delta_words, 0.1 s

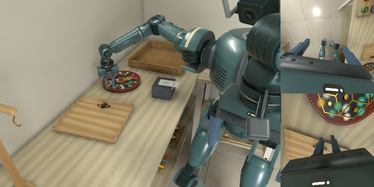R -199 671 1078, 0 100 0, 96 0 29, 24. L 171 323 271, 0 100 0, -74 0 67, 110. Base. Camera 749, -2 56 83, 100 4 0

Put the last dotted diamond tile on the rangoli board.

R left 19 down 3 near 51 cw 12 open 1 L right 0 B500500500
